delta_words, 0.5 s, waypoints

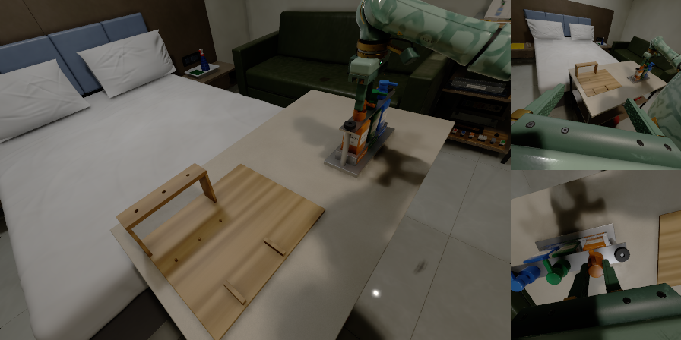R 248 312 572, 1 100 1, -68 1 -74, 24. L -18 84 -229, -25 35 90, 97 6 25, 110. Base. Camera 509, -8 67 74, 99 12 0

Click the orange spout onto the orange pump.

R right 1 down 11 tipaway 0 close 24 L away 1 B500500500
